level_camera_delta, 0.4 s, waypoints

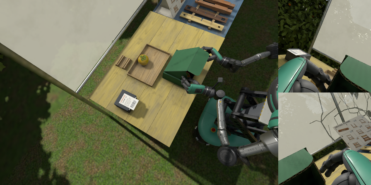R 320 872 555, -94 34 4, -7 -32 94, 34, tips 15 23 124, 24 72 126, 7 71 125, -10 40 66, -22 39 59. L 207 876 395, -47 35 81, 87 33 37, 5, tips 16 -34 125, 25 -58 128, 6 -50 124, -10 -43 56, -22 -42 51. Base. Camera 1809, -9 94 33, 100 10 0

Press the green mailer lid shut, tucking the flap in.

R521456521500489483517t500492500i500508500m500508500r500500500l500500500 L502502502499502500495t498485495i495518493m500501500r499500501l500500500 B500500500
